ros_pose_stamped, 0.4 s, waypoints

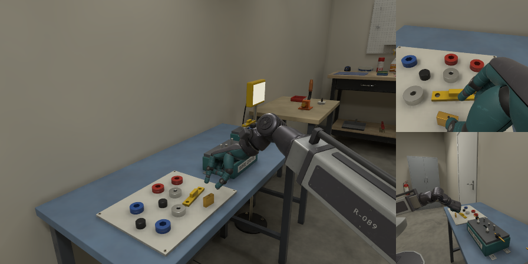R 628 107 876, -11 54 -83, 99 16 -2, 13, tips 16 25 122, 15 70 123, 6 36 87, -9 32 78, -18 32 70. Base. Camera 53 509 1255, 81 -50 -31, -53 -85 -2
pose: {position: {x: 0.6278, y: 0.1069, z: 0.8761}, orientation: {x: -0.622, y: -0.727, z: -0.181, w: 0.227}}
gripper: {position: 0.0132}
thumb: {thumb_x: 0.0156, thumb_y: 0.0249, thumb_z: 0.1221}
index: {index_x: 0.0154, index_y: 0.0702, index_z: 0.1231}
middle: {middle_x: 0.0061, middle_y: 0.0361, middle_z: 0.0867}
ring: {ring_x: -0.0087, ring_y: 0.0315, ring_z: 0.0782}
little: {little_x: -0.0184, little_y: 0.0320, little_z: 0.0703}
base: {forward: 0.0000, left: 0.0000, turn_left: 0.000}

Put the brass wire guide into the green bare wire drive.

pose: {position: {x: 0.6290, y: 0.1014, z: 0.8621}, orientation: {x: -0.593, y: -0.744, z: -0.193, w: 0.239}}
gripper: {position: 0.0139}
thumb: {thumb_x: 0.0155, thumb_y: 0.0252, thumb_z: 0.1220}
index: {index_x: 0.0153, index_y: 0.0701, index_z: 0.1233}
middle: {middle_x: 0.0065, middle_y: 0.0364, middle_z: 0.0864}
ring: {ring_x: -0.0088, ring_y: 0.0312, ring_z: 0.0782}
little: {little_x: -0.0178, little_y: 0.0329, little_z: 0.0711}
base: {forward: -0.0006, left: 0.0004, turn_left: 0.000}
